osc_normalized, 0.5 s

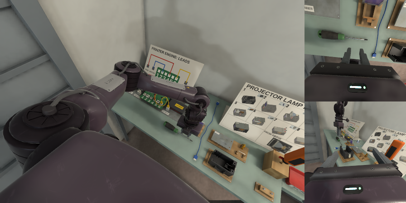R 396 -344 176, 49 87 -7, 84 -45 31, 110. L 455 94 97, 3 -1 -100, 11 -99 1, 27. Base. Head 40 52. Camera 113 46 759, 47 39 -79, 64 -77 0

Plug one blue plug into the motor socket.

[0.000, 0.000, 0.000, 0.000, 0.000, 0.000, -1.00, -0.135, -0.548, -0.115, -0.054, 0.543, 0.018, 0.51, 0.000, 0.000, 0.000, 0.000, 0.000]
